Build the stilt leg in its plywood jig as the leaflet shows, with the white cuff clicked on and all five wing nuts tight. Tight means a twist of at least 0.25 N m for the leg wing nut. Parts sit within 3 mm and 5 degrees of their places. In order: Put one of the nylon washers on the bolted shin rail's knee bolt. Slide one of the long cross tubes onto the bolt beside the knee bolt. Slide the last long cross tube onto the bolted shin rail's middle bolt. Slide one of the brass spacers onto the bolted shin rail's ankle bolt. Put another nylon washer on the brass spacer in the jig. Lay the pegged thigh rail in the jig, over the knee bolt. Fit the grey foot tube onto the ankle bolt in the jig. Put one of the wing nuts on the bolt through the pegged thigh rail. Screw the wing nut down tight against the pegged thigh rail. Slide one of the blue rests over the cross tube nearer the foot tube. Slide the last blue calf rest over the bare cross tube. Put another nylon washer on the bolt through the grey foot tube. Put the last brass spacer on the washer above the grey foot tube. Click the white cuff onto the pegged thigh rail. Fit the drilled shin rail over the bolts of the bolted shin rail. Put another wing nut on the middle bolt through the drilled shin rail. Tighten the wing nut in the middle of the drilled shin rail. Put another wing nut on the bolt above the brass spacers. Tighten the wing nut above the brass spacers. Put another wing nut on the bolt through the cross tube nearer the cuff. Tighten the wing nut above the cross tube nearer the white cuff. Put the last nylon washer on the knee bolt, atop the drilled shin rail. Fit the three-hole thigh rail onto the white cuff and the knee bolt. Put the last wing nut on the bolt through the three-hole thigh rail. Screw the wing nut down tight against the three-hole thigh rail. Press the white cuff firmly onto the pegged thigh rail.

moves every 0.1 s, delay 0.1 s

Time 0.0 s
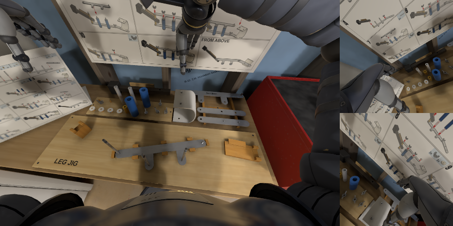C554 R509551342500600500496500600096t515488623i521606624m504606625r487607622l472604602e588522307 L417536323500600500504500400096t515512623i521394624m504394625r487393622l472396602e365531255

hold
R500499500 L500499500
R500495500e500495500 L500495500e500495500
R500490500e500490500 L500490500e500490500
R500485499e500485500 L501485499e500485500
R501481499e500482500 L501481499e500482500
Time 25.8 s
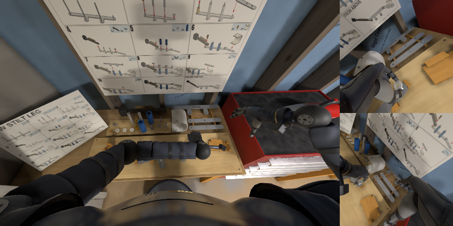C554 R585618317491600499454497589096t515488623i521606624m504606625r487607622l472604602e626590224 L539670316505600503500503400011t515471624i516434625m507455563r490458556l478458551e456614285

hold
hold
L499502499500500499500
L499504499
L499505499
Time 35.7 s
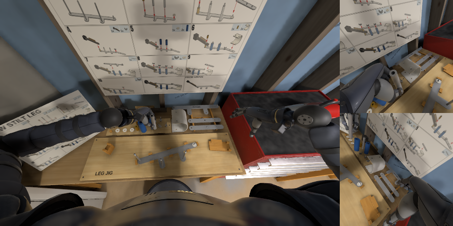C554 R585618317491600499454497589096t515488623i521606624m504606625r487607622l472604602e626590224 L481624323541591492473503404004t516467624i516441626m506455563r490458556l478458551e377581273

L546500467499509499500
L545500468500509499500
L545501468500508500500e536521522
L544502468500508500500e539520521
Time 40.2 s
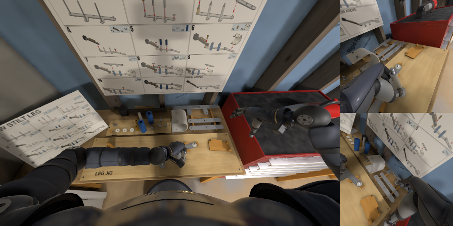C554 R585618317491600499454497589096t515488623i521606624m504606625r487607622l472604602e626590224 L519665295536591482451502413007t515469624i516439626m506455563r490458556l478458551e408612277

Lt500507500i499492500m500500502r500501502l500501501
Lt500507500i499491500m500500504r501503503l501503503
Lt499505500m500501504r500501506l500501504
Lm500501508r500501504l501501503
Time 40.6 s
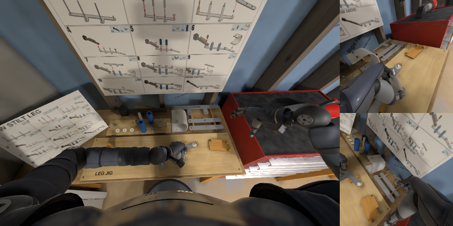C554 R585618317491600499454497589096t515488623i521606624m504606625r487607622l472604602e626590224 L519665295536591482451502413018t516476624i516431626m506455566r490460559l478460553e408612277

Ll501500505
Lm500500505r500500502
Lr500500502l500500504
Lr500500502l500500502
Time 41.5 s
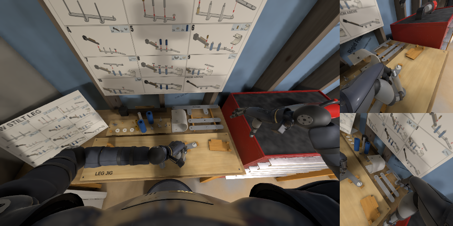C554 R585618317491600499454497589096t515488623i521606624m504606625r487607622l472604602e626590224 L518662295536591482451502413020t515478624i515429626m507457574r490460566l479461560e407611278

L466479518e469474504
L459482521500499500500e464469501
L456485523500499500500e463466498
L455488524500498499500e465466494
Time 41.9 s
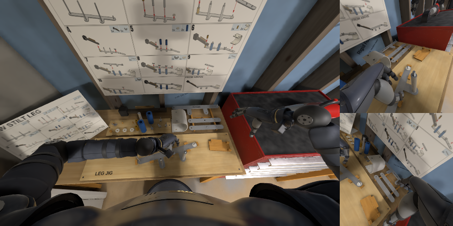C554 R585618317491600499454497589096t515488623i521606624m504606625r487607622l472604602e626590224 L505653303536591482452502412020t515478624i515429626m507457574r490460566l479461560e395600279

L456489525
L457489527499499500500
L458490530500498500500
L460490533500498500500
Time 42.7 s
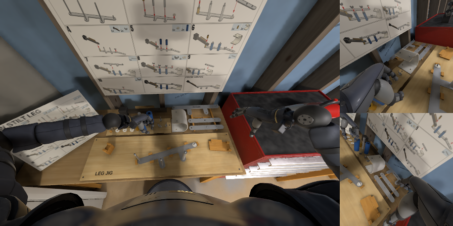C554 R585618317491600499454497589096t515488623i521606624m504606625r487607622l472604602e626590224 L469643329538591484456503410020t515478624i515429626m507457574r490460566l479461560e375573276

L471490543500498500500e503481511
L472493542500499500500
L473498540500499500500
L476505536500499500500
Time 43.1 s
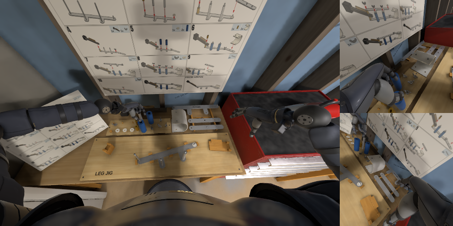C554 R585618317491600499454497589096t515488623i521606624m504606625r487607622l472604602e626590224 L456639347539591485458503409020t515478624i515429626m507457574r490460566l479461560e376564280

L482512527500499500500
L489517516
L496515507
hold
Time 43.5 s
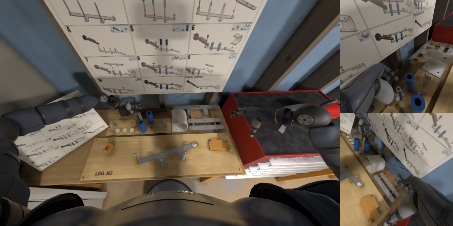C554 R585618317491600499454497589096t515488623i521606624m504606625r487607622l472604602e626590224 L448644359540591485460503409020t515478624i515429626m507457574r490460566l479461560e379570283

L500501500
hold
hold
L500508499
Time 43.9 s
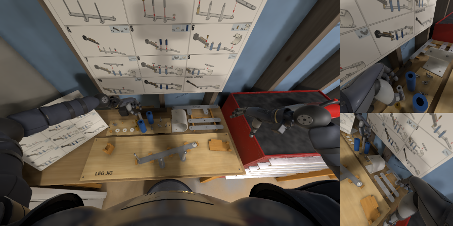C554 R585618317491600499454497589096t515488623i521606624m504606625r487607622l472604602e626590224 L448646360540591486460503409020t515478624i515429626m507457574r490460566l479461560e380572283

L500518499
L500526500
L500531500
L500533500
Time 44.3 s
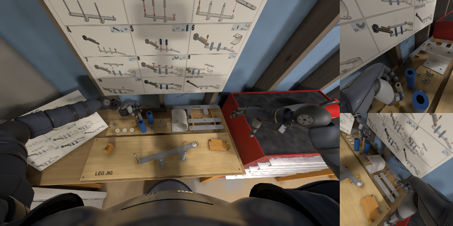C554 R585618317491600499454497589096t515488623i521606624m504606625r487607622l472604602e626590224 L448652360540591485460503409020t515478624i515429626m507457574r490460566l479461560e382576283

L500531499e510519500
L500525500e509514501
L500518500
L500509500
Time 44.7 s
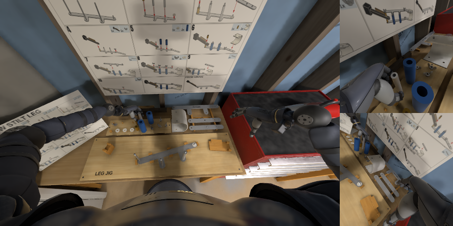C554 R585618317491600499454497589096t515488623i521606624m504606625r487607622l472604602e626590224 L448665360540591485460503409020t515478624i515429626m507457574r490460566l479461560e386584284

hold
L500500500500499500500
hold
hold
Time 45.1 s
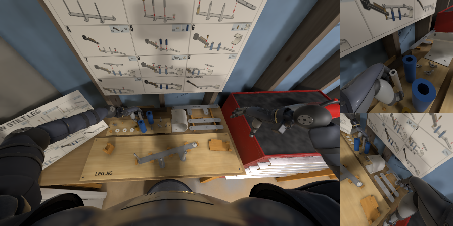C554 R585618317491600499454497589096t515488623i521606624m504606625r487607622l472604602e626590224 L448668360540591486460503408020t515478624i515429626m507457574r490460566l479461560e387586284

Lt500496500i500506500
Lt500495500i500507500
Lt500495500i500507499
Lt500496500i500507499
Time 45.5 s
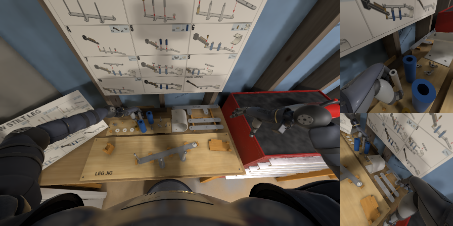C554 R585618317491600499454497589096t515488623i521606624m504606625r487607622l472604602e626590224 L448668360540591486460503408013t515474624i515434626m507457574r490460566l479461560e387586284

Lt500496500i500506500
Lt500496500
Lt500496500i501505500
Lt500499500i501502500
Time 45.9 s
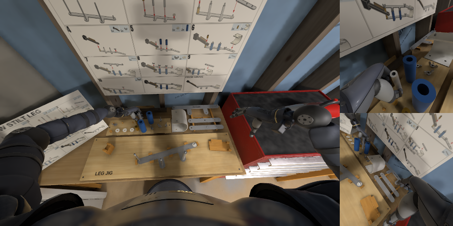C554 R585618317491600499454497589096t515488623i521606624m504606625r487607622l472604602e626590224 L448668360540591486460503408006t515470625i515440626m507457574r490460566l479461560e387586284

Lt500494498i501508497m500500499r500500499l500500499
Lt501487496i502514495m500500497r500500497l500500497
L500498499t502482494i503517493l501500497
L500489500500501500500m500500497r500500497
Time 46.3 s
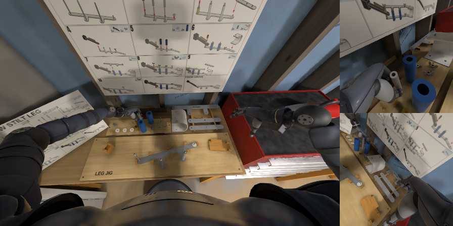C554 R585618317491600499454497589096t515488623i521606624m504606625r487607622l472604602e626590224 L448668360540591486460503408004t515469624i516442625m507456572r490460564l478461558e387586284

L500477500500502500500m500500497r500500497l501499498
L500463500500504500500m500500497l501500498
L500453499500507500500m500500497r500500497l500500498
L502447496500509500500m500500497l500500498e488474500
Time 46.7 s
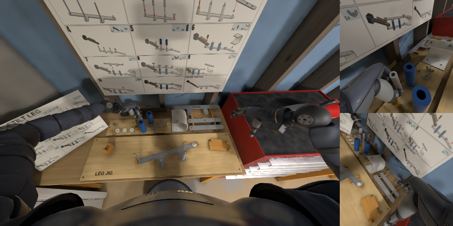C554 R585618317491600499454497589096t515488623i521606624m504606625r487607622l472604602e626590224 L448656360539591484456503410004t515468624i517442625m507456569r490460561l479460555e384580283

L506447491500511500500m500500497r500499497l500500498e488473498
L511450483500512499500e489474497
L515455474499513499500t503483495m500500497l500499498e489479493
L519464465499513500500
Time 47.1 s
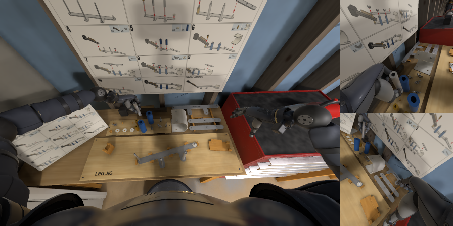C554 R585618317491600499454497589096t515488623i521606624m504606625r487607622l472604602e626590224 L451634354536591478442504418004t515468624i517442625m507456565r490459558l479460553e378569282

L523475458500514500500m500499498r500499499
L526486454500514500500
L527493453499514500500
L528497452499514499500t503483494r499499499l500499499e498497498
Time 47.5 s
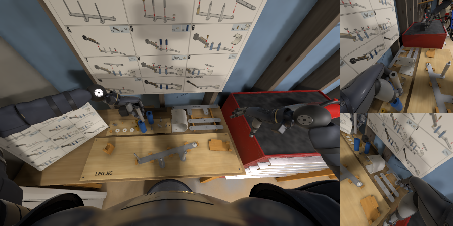C554 R585618317491600499454497589096t515488623i521606624m504606625r487607622l472604602e626590225 L461624335530591472427503432004t515468624i517442625m507455563r490459557l478459551e374564278

L528499452499514499500
L528500452500514500500
L528501451500513500500
L527501451499512500500
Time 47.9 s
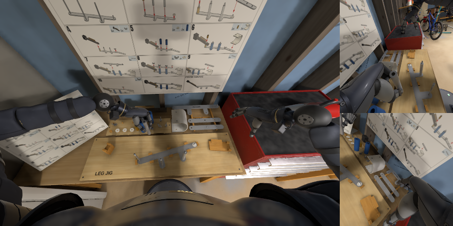C554 R585618317491600499454497589096t515488623i521606624m504606625r487607622l472604602e626590224 L473624314524591466414503449004t516468624i517442625m507455563r490458556l478458551e374563278

L527501452499512500500e507502510
L526503455500511500500e508502512
L523504460500509499500e510504512
L517507469499506499500
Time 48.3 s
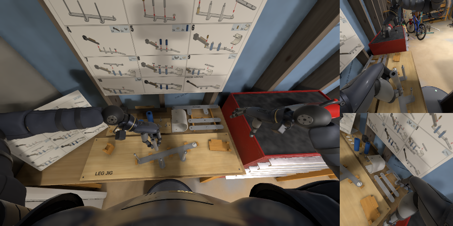C554 R585618317491600499454497589096t515488623i521606624m504606625r487607622l472604602e626590224 L484625294518591462407503464004t516468624i517442625m507455563r490458556l478458551e377565282

L511508479499504500500t504483495r500499500
L505506490
L502502496
hold
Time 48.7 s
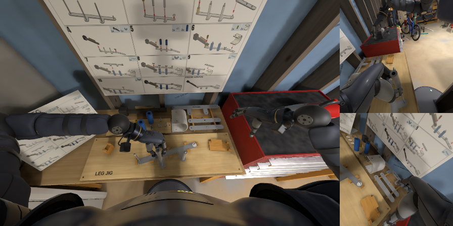C554 R585618317491600499454497589096t515488623i521606624m504606625r487607622l472604602e626590224 L488628286516590460405503468004t517468624i517442625m507455563r490457556l478458551e380568285

L500499500
hold
L500502502501500501500
L501504502502500502500
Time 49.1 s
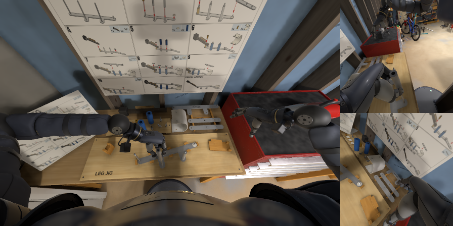C554 R585618317491600499454497589096t515488623i521606624m504606625r487607622l472604602e626590224 L488628286516590461405503468004t517468624i517442625m507455563r490457556l478458551e380568285

L502504501502500502500
L501504500
L500505500
L500505500
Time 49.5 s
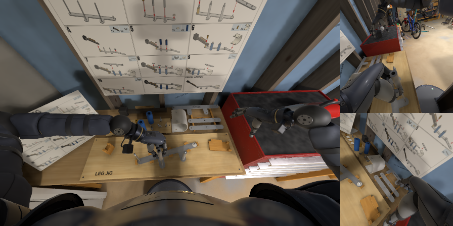C554 R585618317491600499454497589096t515488623i521606624m504606625r487607622l472604602e626590224 L488630286514592463405502468004t517468624i517442625m507455563r490457556l478458551e381568286

L500504500
L500504500
L500505500
L500505500
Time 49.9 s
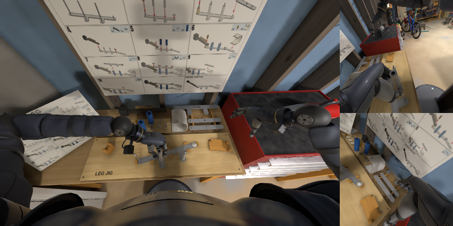C554 R585618317491600499454497589096t515488623i521606624m504606625r487607622l472604602e626590224 L488632286514592463405502468004t517468624i517442625m507455563r490457556l478458551e382569286

hold
hold
hold
L499509500
L499519500
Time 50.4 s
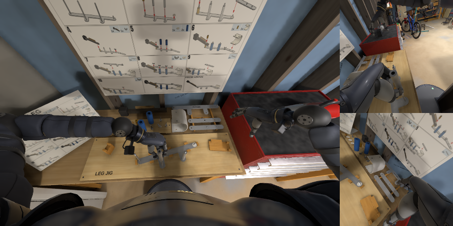C554 R585618317491600499454497589096t515488623i521606624m504606625r487607622l472604602e626590224 L488633286514592463405502468004t518468624i517442625m507455563r490457556l478458551e382570286

L500527499
L500533500
L500538500e508516501
L500539500
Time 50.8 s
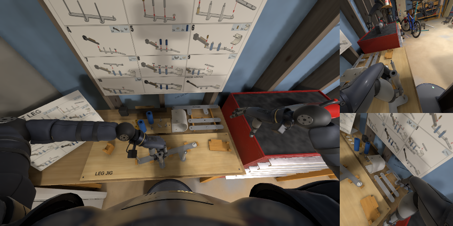C554 R585618317491600499454497589096t515488623i521606624m504606625r487607622l472604602e626590224 L488644286514592462405502468004t518468624i517442625m507455563r490457556l478458551e384576286

L500537500
L500533500
L499526500t501483494
L499518500
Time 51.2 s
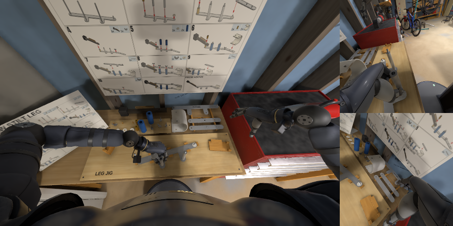C554 R585618317491600499454497589096t515488623i521606624m504606625r487607622l472604602e626590224 L488660286514592462405502468004t518468624i517442625m507455563r490457556l478458551e387583286

L500509500
hold
hold
hold
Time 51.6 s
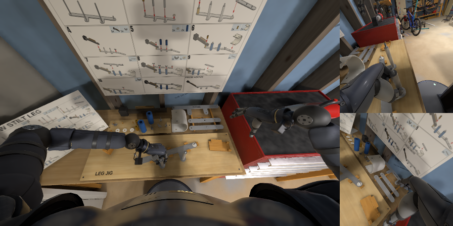C554 R585618317491600499454497589096t515488623i521606624m504606625r487607622l472604602e626590224 L488666286514592462405502468004t517468624i517442625m507455563r490457556l478458551e389586285

Lt501491497i501508497
Lt500500501i500501500
Lt500502500i500499500
Lt500502500i500498500
Lt500503499i500497499
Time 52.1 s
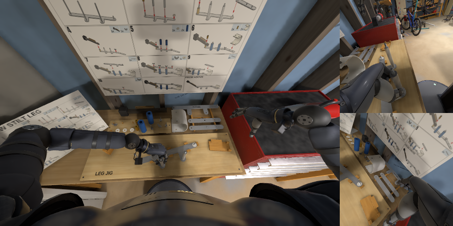C554 R585618317491600499454497589096t515488623i521606624m504606625r487607622l472604602e626590224 L488665286514592463405502468008t517470625i517440626m507455563r490457556l478458551e389586285

Lt500507500i500491500m500501503r500501502l500501501
Lt499509500i499488500m500500506r500503503l501502505
Lm500500506r500502506l500501504
Lt499503500i499495500m500500506r500501504l501502504
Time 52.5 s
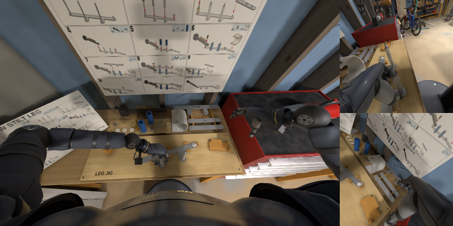C554 R585618317491600499454497589096t515488623i521606624m504606625r487607622l472604602e626590224 L488665286514592463405502468020t516478624i517430625m507456567r490459559l478460554e389586285

Li499498500m500501505l501501504
Lm500501504r500500502l501501504
Lr500500502
L499494502r500500502
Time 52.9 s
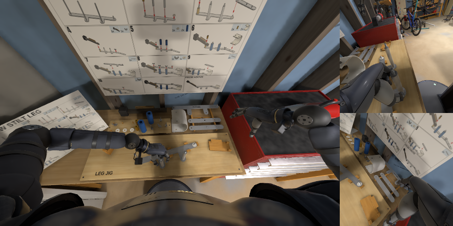C554 R585618317491600499454497589096t515488623i521606624m504606625r487607622l472604602e626590224 L488665286514592463405502468023t516480624i515427625m507457573r490460563l479461558e389586285

L498484505500499500500r500500502
L495478515500497500500r500500502l500500501
L490477528500495500500
L486479541500494500500r500500501
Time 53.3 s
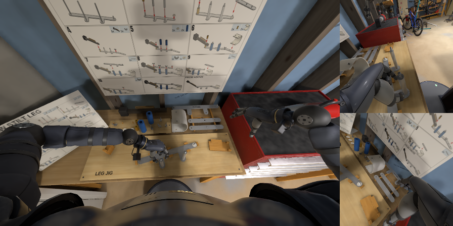C554 R585618317491600499454497589096t515488623i521606624m504606625r487607622l472604602e626590224 L487658291515592463406502465023t516480624i515427625m507457574r490460565l479461560e387582285

L483484548499493499500e495486502
L482488551499492499500
L480490552500491500500
L476490549500491500500
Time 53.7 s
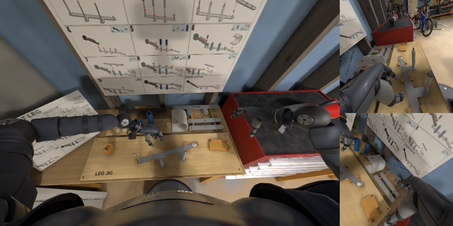C554 R585618317491600499454497589096t515488623i521606624m504606625r487607622l472604602e626590224 L480652312520591464411502455023t516480624i515427625m507457574r490460566l479461560e384577286

L473489547500491499500
L469490544500491499500
L464490541500490500500e494494496
L460491537500490500500e493493495
